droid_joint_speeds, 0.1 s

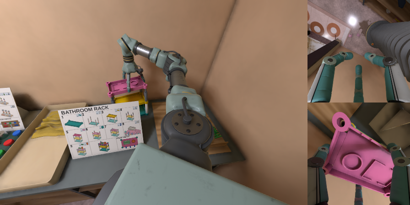R joints 85 76 -72 77 -140 129 88, 433 -591 283, 0 0 -100, 69 73 0, 142, tips 0 -80 147, 71 40 146, -69 39 147. L joints 110 73 -80 136 -114 133 -72, 299 324 361, 0 0 -100, 0 -100 0, 34, tips 0 25 146, 21 -12 147, -21 -13 147. Torso joints 488. Base. Head -67 43. Camera 58 -78 680, 29 -68 -68, -92 -39 0

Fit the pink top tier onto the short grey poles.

[-0.09, 0.00, 0.03, 0.01, 0.06, -0.10, 0.06, 0.09, 0.000, 0.000, 0.000, 0.000, 0.000, 0.000, 0.000, 0.000, 0.000, 0.00, 0.00, 0.00, 0.00, 0.00, 0.00, 0.00, 0.76, 0.000, 0.000, 0.000, 0.000, 0.000, 0.000, 0.000, 0.000, 0.000, 0.000, 0.000, 0.000, 0.00, 0.00, 0.00]
